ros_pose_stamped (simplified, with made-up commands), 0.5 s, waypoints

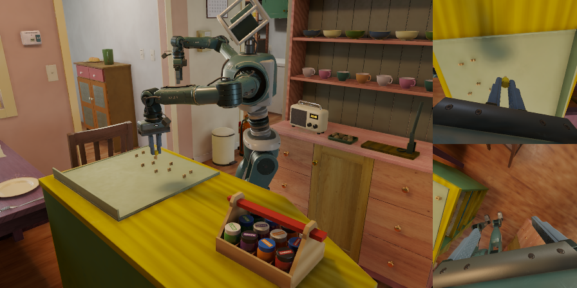R 399 -310 302, 0 0 -100, 0 -100 0, 110. L 410 418 153, 0 1 -100, 86 51 1, 15. Base. Camera 147 1632 624, 2 -94 -34, -100 -2 -1
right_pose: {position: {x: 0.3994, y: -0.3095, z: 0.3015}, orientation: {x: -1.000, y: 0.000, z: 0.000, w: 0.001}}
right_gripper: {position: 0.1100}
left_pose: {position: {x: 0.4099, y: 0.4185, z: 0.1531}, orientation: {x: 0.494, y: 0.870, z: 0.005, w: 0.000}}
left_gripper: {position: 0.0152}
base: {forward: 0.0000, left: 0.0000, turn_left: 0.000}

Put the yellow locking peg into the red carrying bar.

right_pose: {position: {x: 0.3991, y: -0.3097, z: 0.3013}, orientation: {x: -1.000, y: 0.000, z: 0.000, w: 0.000}}
left_pose: {position: {x: 0.3006, y: 0.5760, z: 0.1762}, orientation: {x: 0.419, y: 0.908, z: 0.002, w: -0.001}}
left_gripper: {position: 0.0079}
base: {forward: -0.0001, left: 0.0001, turn_left: 0.000}
